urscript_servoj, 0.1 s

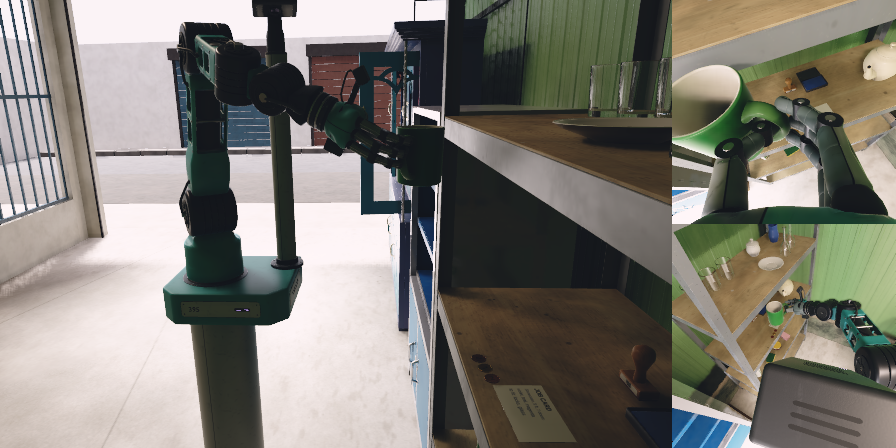R joints -31 13 101 -41 8 78, 383 446 364, 20 88 -43, 96 -27 -9, 4, tips 0 -9 121, 19 0 121, 0 10 122, -19 6 123. Camera 1144 401 458, -96 -7 -27, -7 100 -2
servoj([-0.5354, 0.2336, 1.7660, -0.7178, 0.1371, 1.3661])
rq_move(244)
set_thumb([0.000, -0.009, 0.121])
set_index([0.019, 0.000, 0.121])
set_middle([0.000, 0.010, 0.122])
set_ring([-0.019, 0.006, 0.123])

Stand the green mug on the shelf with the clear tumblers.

servoj([-0.5415, 0.2046, 1.6013, -0.7181, 0.2767, 1.5102])
rq_move(255)
set_thumb([0.000, 0.012, 0.108])
set_index([0.019, -0.007, 0.118])
set_middle([0.000, -0.004, 0.116])
set_ring([-0.019, -0.006, 0.117])
